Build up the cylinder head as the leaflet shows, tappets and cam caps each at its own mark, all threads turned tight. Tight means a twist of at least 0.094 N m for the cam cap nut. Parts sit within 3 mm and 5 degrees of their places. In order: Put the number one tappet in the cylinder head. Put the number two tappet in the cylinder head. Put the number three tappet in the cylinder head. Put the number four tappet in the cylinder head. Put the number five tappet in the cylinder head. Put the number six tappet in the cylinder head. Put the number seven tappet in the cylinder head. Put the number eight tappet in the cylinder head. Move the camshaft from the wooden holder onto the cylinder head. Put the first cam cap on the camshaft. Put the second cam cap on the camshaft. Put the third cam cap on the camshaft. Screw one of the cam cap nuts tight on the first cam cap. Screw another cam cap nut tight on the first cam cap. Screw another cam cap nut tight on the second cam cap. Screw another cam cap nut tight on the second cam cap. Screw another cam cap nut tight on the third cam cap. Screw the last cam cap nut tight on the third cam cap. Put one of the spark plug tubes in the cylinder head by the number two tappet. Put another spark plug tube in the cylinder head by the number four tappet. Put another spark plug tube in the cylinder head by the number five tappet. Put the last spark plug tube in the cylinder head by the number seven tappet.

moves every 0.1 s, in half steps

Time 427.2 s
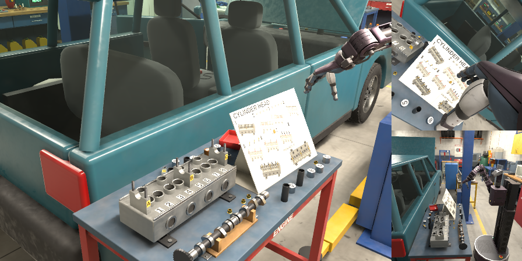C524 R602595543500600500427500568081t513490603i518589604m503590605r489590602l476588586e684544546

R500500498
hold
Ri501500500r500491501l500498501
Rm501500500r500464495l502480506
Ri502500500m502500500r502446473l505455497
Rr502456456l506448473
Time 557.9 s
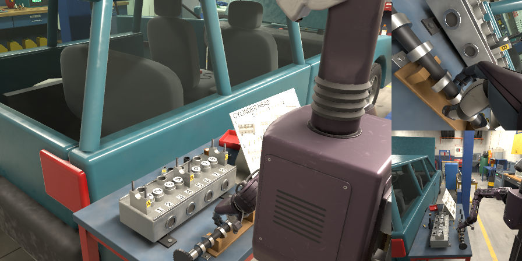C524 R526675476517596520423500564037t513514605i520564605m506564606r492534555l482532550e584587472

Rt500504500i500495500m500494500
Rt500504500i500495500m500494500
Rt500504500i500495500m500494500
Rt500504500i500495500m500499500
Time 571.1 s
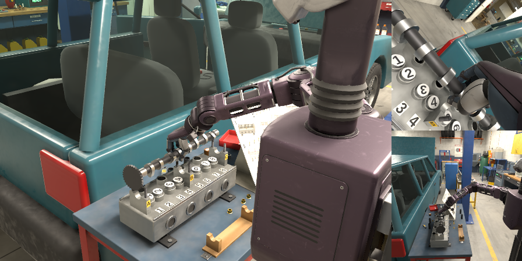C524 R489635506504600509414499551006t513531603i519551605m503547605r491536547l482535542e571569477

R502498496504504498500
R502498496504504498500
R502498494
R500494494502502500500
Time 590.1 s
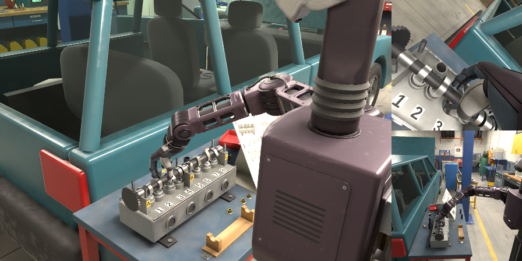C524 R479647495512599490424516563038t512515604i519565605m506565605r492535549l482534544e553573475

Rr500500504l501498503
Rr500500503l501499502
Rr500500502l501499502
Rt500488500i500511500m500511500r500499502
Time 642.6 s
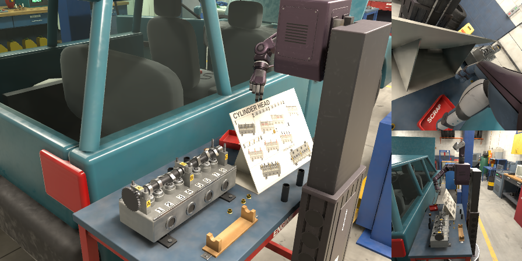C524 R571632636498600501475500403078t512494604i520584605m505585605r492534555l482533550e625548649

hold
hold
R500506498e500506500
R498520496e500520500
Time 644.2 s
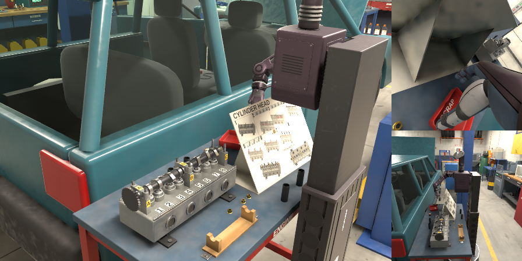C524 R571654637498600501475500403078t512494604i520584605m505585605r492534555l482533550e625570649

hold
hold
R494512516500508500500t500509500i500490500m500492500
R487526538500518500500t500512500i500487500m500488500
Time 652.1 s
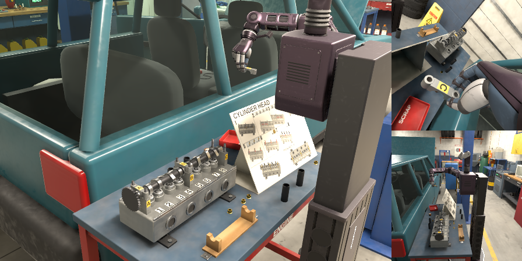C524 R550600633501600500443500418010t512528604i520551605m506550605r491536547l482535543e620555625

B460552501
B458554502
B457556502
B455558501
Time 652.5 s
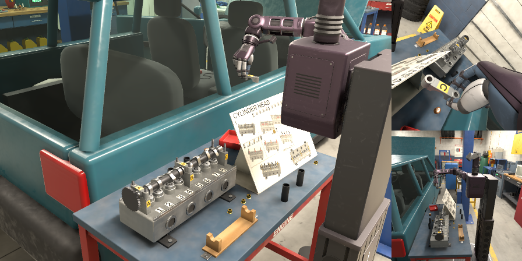C524 R549600605501600500443501418010t513528604i520551605m506550605r491536547l482535543e619555597

B454560501
B455559501
B456558502
B457556502
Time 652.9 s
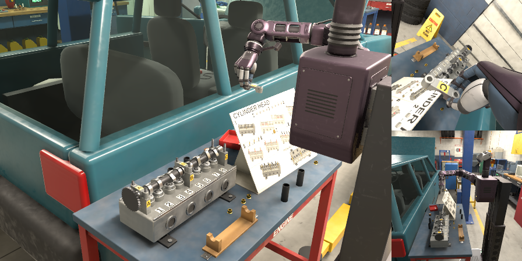C524 R547600573501600500443501418010t513528604i520551605m506550605r491536547l482535543e617555566

B458554502
B461551501
B465545501
B468541501
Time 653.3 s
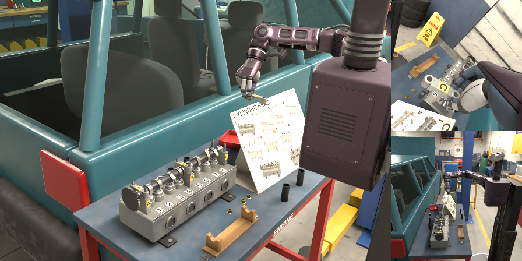C524 R546600547501600500444501417010t513528604i520551605m506550605r491536547l482535543e616555540

B473535501
B478530500
B483523500
B487517501
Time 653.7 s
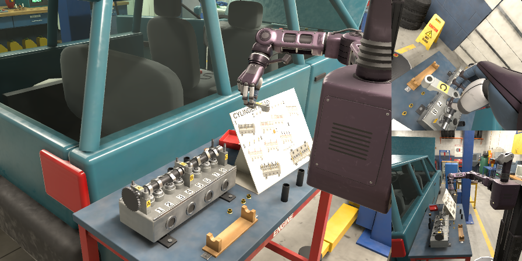C524 R545600531500600501444501417010t513528604i520551605m506550605r491536547l482535543e615555524

B492510501
hold
hold
hold
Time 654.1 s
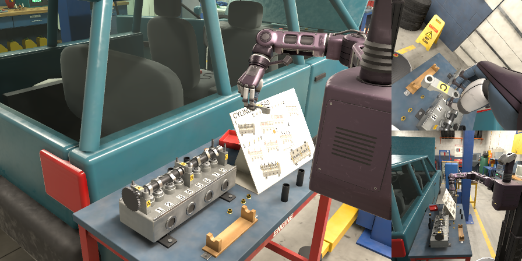C524 R545600528500600500444501417010t513528604i520551605m506550605r491536547l482535543e615555521

hold
R498498494500500500500
hold
R500498496
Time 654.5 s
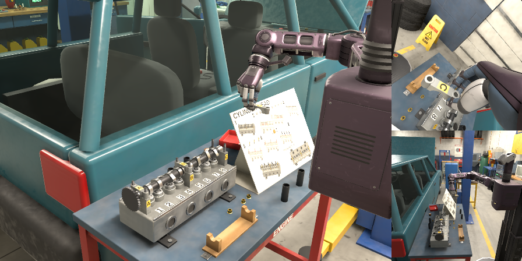C524 R545600528501600500444500417010t513528604i520551605m506550605r491536547l482535543e615555521

hold
hold
R506528492
R512562488
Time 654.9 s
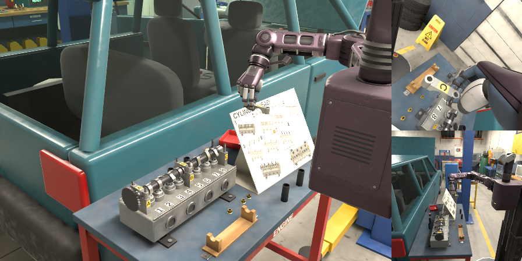C524 R545601528500600500444500417010t513528604i520551605m506550605r491536547l482535543e615555521

R518596484
R522610482
R524618480t503510497i498494498
R524622478t503512497i498493498m500495498e508532498
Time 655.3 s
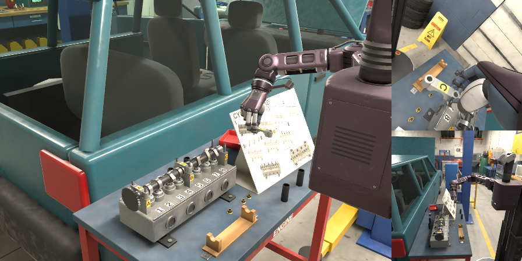C524 R549621525501600500444500417010t513528604i520551605m506550605r491536547l482535543e618562520

R522620480500502500500t503513496
R522620480t502514496i499492498
R524620480i499492497m499495498
R524620480
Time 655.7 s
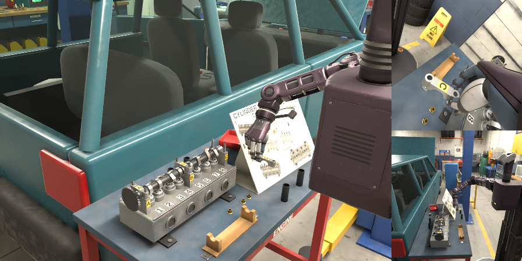C524 R553644522501600499443500418010t514528605i520551606m506550605r491536547l482535543e618569520

R524620480t501513496e480548498
R522618480502502500500e478548496
R518602484
R512584488
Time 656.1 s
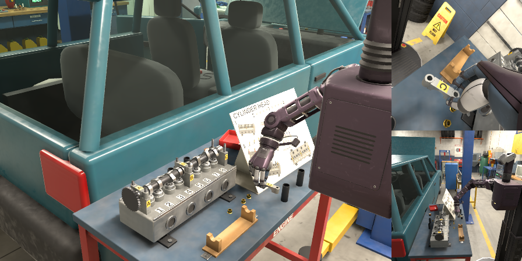C524 R558667518501600500443500418010t513528605i520551605m505550605r491536547l482535543e614579519

R506548494
R502520496
Rt500509497i499494498m500497499
hold
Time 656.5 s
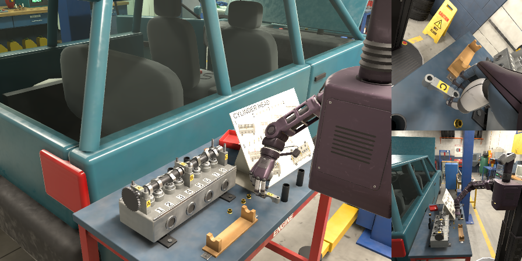C524 R559673518501600500442500418010t513528605i520551605m505550605r491536547l482535543e612583519

hold
hold
hold
R500498500
hold
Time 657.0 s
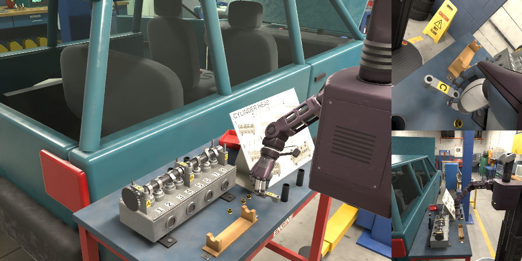C524 R559673518501600500442500418010t513528605i520551605m505550605r491536547l482535543e612583519

hold
R498498498
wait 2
R496516494496500500500
R492534490494500498500
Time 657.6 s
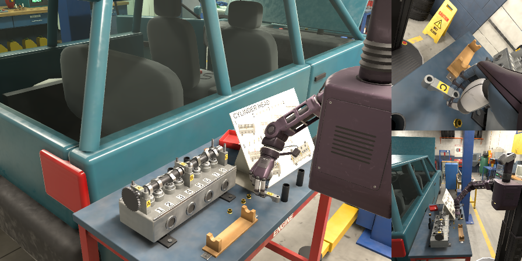C524 R558674518501600499442500418010t513528605i520551605m505550605r491536547l482535543e611583518

R494548490
R496548494
R500532498
hold
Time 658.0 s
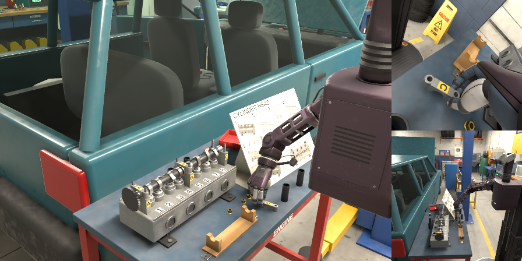C524 R558682517502600497442499418010t513528605i520551605m505550605r491536547l482535543e607590517

R500500498
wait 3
Rt501507498i499496499m500497499
Rt500502500i500499500m500499500
Rt500499500i500501500m500501500
Rt500497500i500503500m500503500
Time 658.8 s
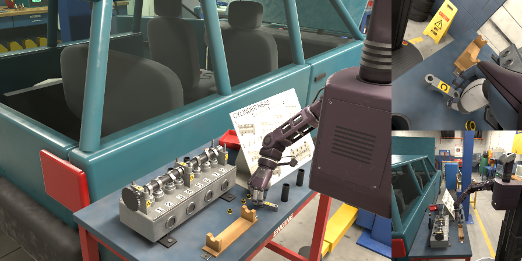C524 R558682517502600497442499418012t512527605i520551605m505551605r491536547l482535543e607590517

Rt500495500i500505500m500505500
Rt500483499i500516500m500517500r500500503l500499503
Rt500474500i500526500m500525500r500499503
Rt500472499i500526500m500528499r500498506l500498505
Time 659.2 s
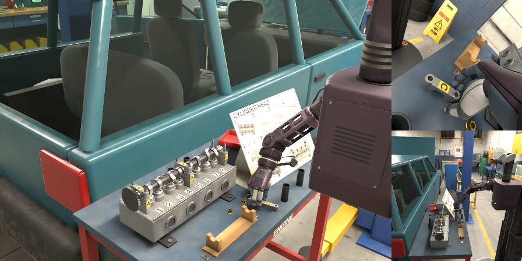C524 R558682517502600497442499418042t512512605i520567606m506567606r492535549l482534545e607590517

Rm500519500r500500503l500499503
Ri500509499r500500503
Rt500497500m500503500r500500502l501500501
Rl501500502
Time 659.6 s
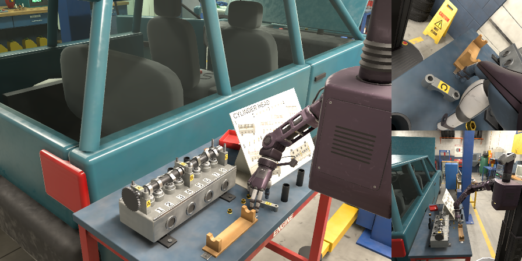C524 R558682517502600497442499418080t512493604i520585605m506585606r492535553l482533548e607590517

Rr500500502
hold
R498494498r500500501l500500501
R498474498r500499501e506480508
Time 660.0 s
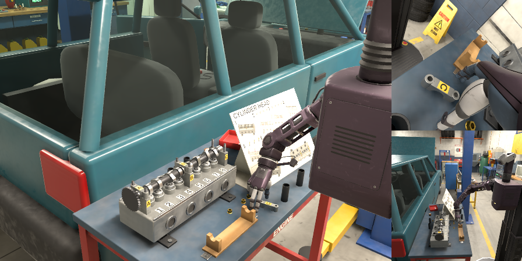C524 R558682517502600497442499418080t512493604i520586605m506585605r492535555l482533550e607590517

R494450498500502500500e518462512
R484424496500520500500e534444515
R472410494500540500500e548436511
R462400491500556500500e550432507
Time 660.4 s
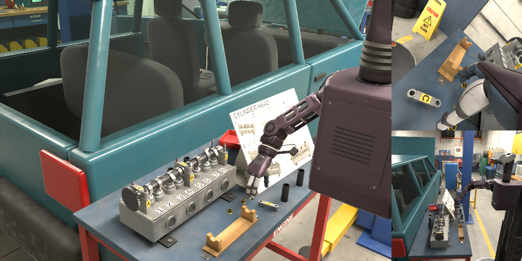C524 R555670517501600498433499425080t512493604i520586605m506585605r492534556l482533550e612581519

R458400489500562502500e548434503
R456402489502562500500
R456408489502560500500
R462422489500550500500e522458498
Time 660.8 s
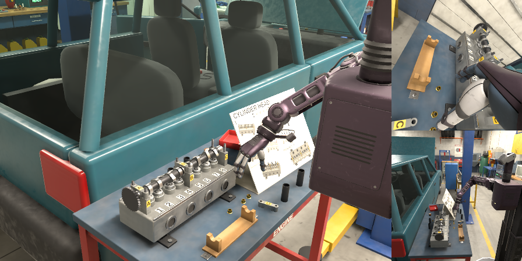C524 R546650515500600499408500461080t512493604i520586605m506585605r492534556l482533550e619568520

R470440492498540502500
R484466494498524500500
hold
hold
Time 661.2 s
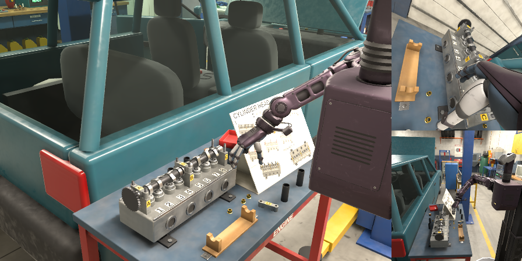C524 R543644514500600498403499475080t512493604i520586605m506585605r492534556l482533550e621564520

hold
hold
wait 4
B497497500
B489489499
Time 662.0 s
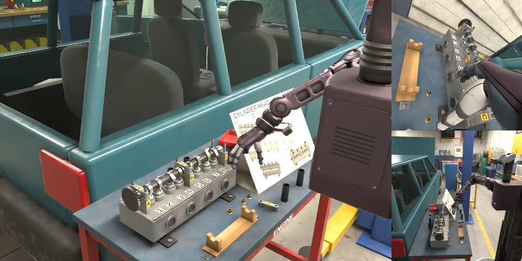C524 R544644514500600498403500474080t512493604i520586605m506585605r492534556l482533550e621564520

B477479498
B466469497
B459463496
B459462496
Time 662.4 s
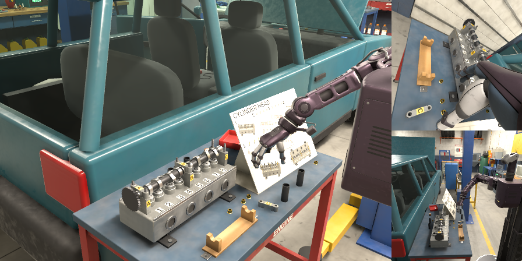C524 R561644515500600498403499475080t512493604i520586605m506585605r492534556l482533550e639564520

B463466496
B472475498
B484485499
hold
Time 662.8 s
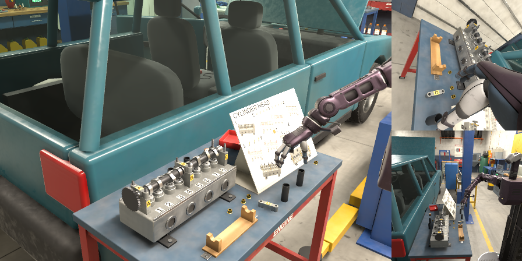C524 R580643517499600498403499476080t512493604i520586605m506585605r492534556l482533550e656564521

hold
hold
hold
hold
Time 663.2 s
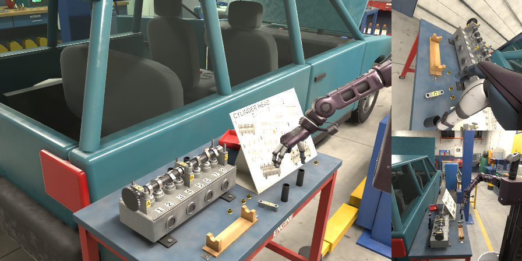C524 R578644517500600498403499476080t512493604i520586605m506585605r492534556l482533550e656564521

hold
hold
hold
R488502496500514500500
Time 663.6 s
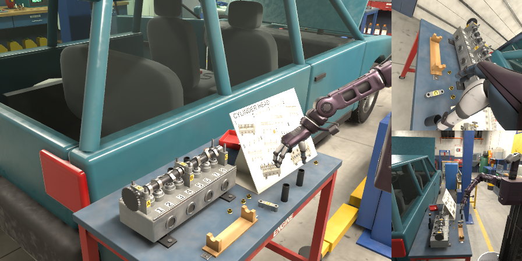C524 R578644517500600498403499476080t512493604i520586605m506585605r492534556l482533550e656564521

R480508494502528498500e490508502
R470532492502540498500e480532504
R464558491502546498500e478566500
R458580491500554500500
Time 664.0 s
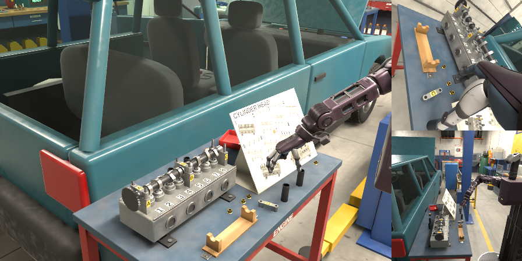C524 R574649516501600499400501498080t512493604i520586605m506585605r492534556l482533550e652570522

R452596491502564500500
R450606491502566502500
R458596491502556502500
R474576494502538502500
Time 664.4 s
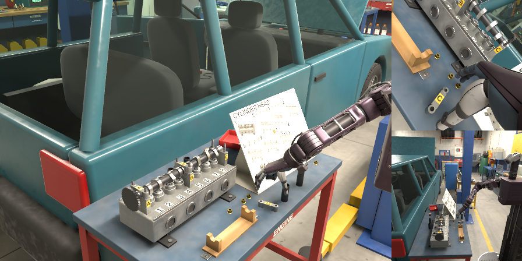C524 R565668514500600499407501536080t512493604i520586605m506585605r492534556l482533550e644589518

R488544496502520500500
R496518498502508500500
hold
hold
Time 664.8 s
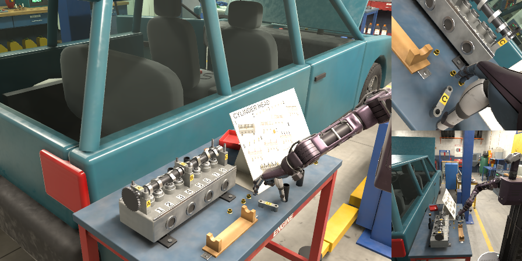C524 R563673514500600500410500545080t512493604i520586605m506585605r492534556l482533550e641595516

R500518496502502500500
R500538498502504500500
R500550498500506500500
R500546498500504500500
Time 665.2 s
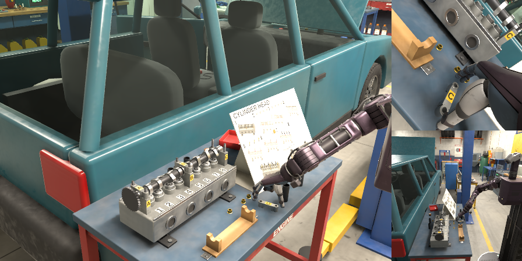C524 R563680514500600500412500547080t512493604i520586605m506585605r492534556l482533550e640599515

R500530498
hold
hold
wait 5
Rt500505500i500494500m500495500
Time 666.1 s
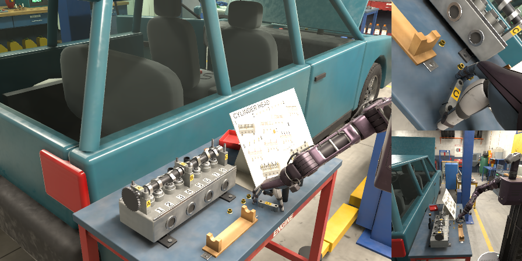C524 R563683514500600500412500547080t512493604i520586605m506585605r492534556l482533550e639601513

hold
Ri500495500m500495500
Rt500504500i500495500m500495500
Rt500505500i500494500m500495500
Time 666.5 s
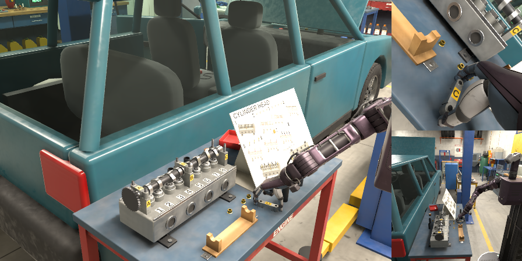C524 R563683514500600500412500547068t512499604i520579605m505579605r492534556l482533550e639601513

Rt500505500i500494500m500495500
Rt500499500i500499500m500495500
Rt500499500m500495500
Rt500503500i500498500m500499500
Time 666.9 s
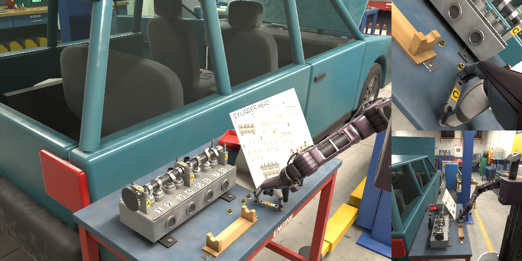C524 R563683514500600500412500547064t512499604i520576605m505574605r492534556l482533550e639601513

Rt501509501i499496501r500500498l500500499
R500484500l500500498
R500458500t500506500m500499500r500500497
R498426500i500496500m500498500l501500498
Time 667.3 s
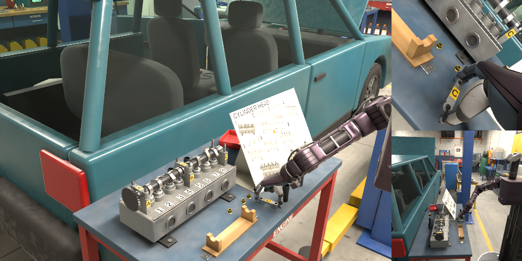C524 R563678514500600500412500547061t513502605i520576606m505575605r492534553l482533548e640599514

R498400498t500504500r500500498l501501498
R492388502r500501498e516438526
R484386510e506436526
R470392522500502500500
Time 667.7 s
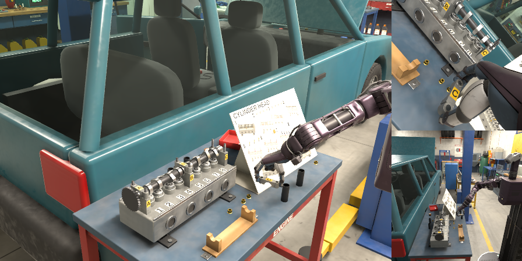C524 R561657516500600500412500547061t512501604i520575606m505575605r492534551l482534546e643589519

R455400533500506498500
R441412543500510498500
R429426551500512500500
R423438559500512500500
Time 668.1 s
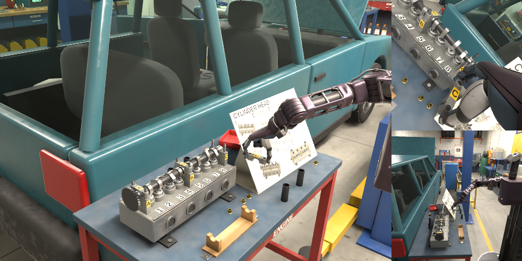C524 R550642525500600500415500553061t512501604i520575606m505575605r492534551l482534546e636581522

R419448563500512500500
R417452565500512500500e420480499
R415454565502514500500e416478495
R415458565502514502500e412482489
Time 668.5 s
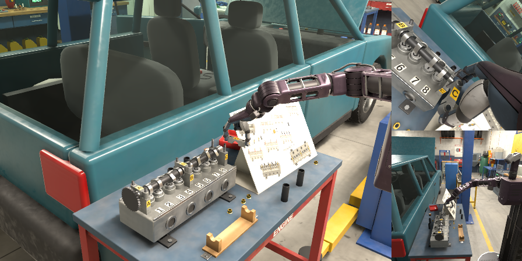C524 R534633537501600500420501560061t512501604i520575606m505575605r492534551l482534546e622578522

R415466565502514502500e406488480
R429488555502512502500e414496477
R455520533502506500500
R480534516
